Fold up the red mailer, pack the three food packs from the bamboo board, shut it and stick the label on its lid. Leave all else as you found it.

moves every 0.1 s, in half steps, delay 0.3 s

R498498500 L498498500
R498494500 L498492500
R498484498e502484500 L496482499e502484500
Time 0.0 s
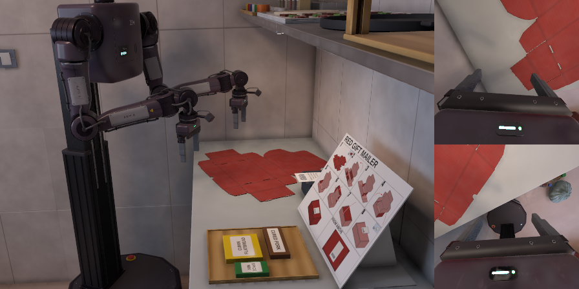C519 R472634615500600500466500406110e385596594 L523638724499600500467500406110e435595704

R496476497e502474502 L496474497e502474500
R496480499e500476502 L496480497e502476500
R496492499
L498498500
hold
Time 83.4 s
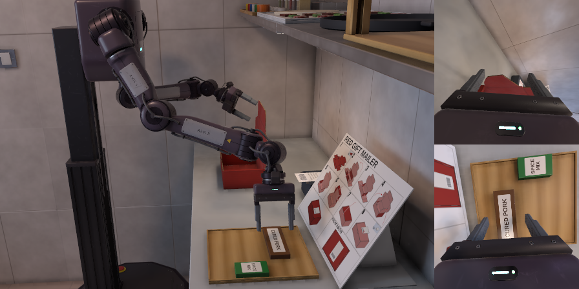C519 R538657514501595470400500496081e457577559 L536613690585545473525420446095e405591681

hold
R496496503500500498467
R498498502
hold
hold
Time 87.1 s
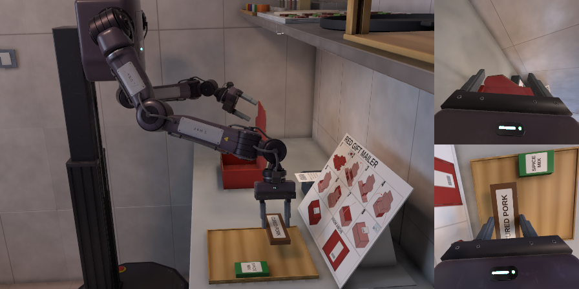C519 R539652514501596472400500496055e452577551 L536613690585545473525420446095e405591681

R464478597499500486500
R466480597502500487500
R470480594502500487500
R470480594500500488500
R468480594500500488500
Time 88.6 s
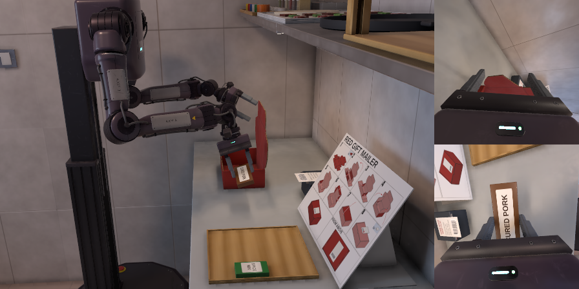C519 R520640587528592473404528497055e428586552 L536614690585545473525420446095e405591681

R498496600
R498496600
R497498598
R496502593501500504500
R498512572500500512500
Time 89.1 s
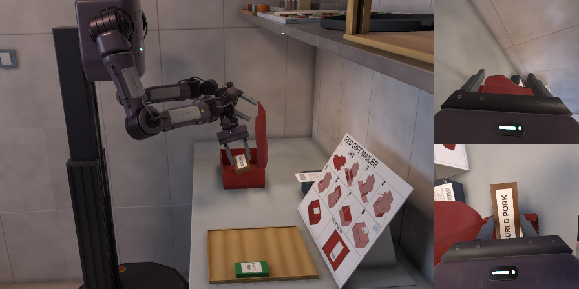C519 R519640618528592473404528497055e445585567 L536614690585545473525420446095e405591681

R502526549500500518500
R503538526501500524500
R502544512502500530500
R499546504501498524500
R498544500501498514500
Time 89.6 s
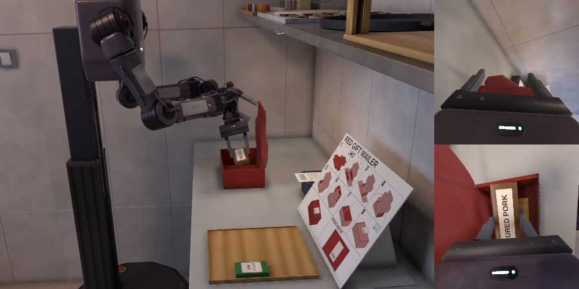C519 R520645638517594472401517497055e451584587 L536614690585545473525420446095e405591681

R498542498500500508500
R496538499500500502512e515488513
R498522498
R499506496
hold
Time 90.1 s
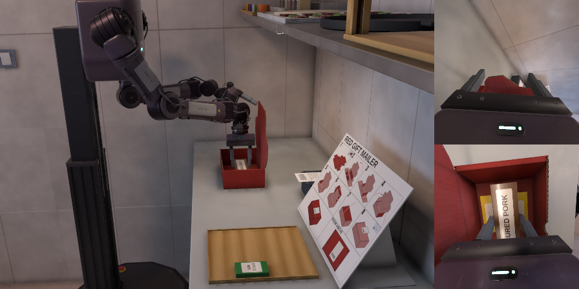C519 R520658639501596472400500496055e454580597 L536614690585545473525420446095e405591681

hold
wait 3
R497500496
R497500495
hold
hold
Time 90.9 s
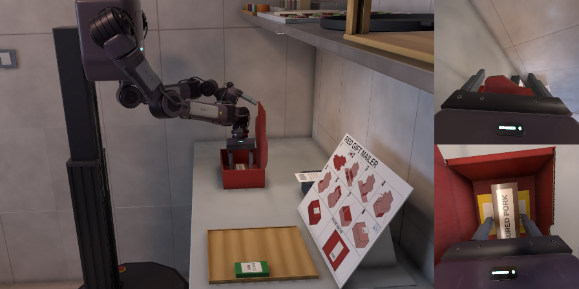C519 R520660639501596472400500496067e454580597 L536614690585545473525420446095e405591681

hold
R497456496500500488500
R496416491502500477507
R492420469502500479500
R493446444499500486519
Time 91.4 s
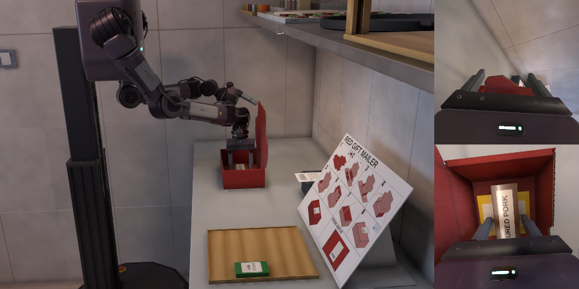C519 R520656638505596472400504496067e453582593 L536614690585545473525420446095e405591681

R496472421
R499490404500502498529
R499498396498502500500
R497498394498500500510
R497498394
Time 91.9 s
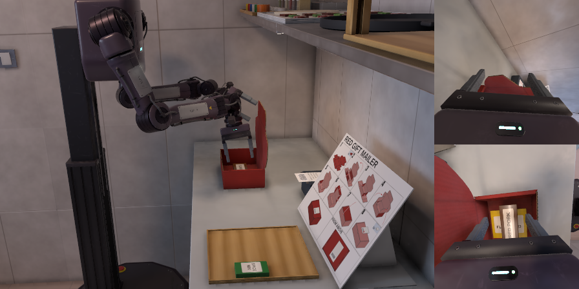C519 R519643622516595473401516497096e445587574 L536614690585545473525420446095e405591681

R497498396498500502504
R497500396
R498502398498500502500
R498504398498500502500
R497504396499500504500
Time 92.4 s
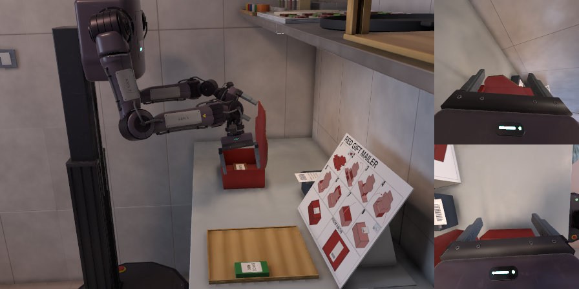C519 R519643593515595472401514496110e433588561 L536613690585545473525420446095e405591681

R496504399499500504500
R496504401
R498502398499500504500
R498502398
R496504399499500504500
